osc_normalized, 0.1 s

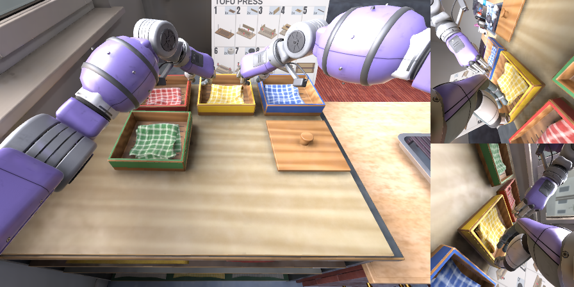R 741 -122 106, 63 -17 -75, 12 98 -13, 18, tips 15 30 125, 24 63 125, 6 63 125, -10 40 66. L 742 56 105, 63 17 -76, -11 99 13, 18, tips 15 -30 125, 24 -63 125, 6 -64 125, -10 -40 66. Base. Head 0 50. Camera 196 0 435, 64 0 -77, 0 -100 0

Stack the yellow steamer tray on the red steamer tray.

[0.006, 0.000, -0.014, -0.007, 0.000, 0.000, 0.62, 0.000, 0.000, 0.000, 0.000, 0.000, 0.000, 0.000, 0.000, 0.000, 0.000, 0.000, 0.000, 0.006, 0.000, -0.014, 0.000, 0.000, 0.000, 0.62, 0.000, 0.000, 0.000, 0.000, 0.000, 0.000, 0.000, 0.000, 0.000, 0.000, 0.000, 0.000, 0.000, 0.000, 0.000, 0.000, 0.000]
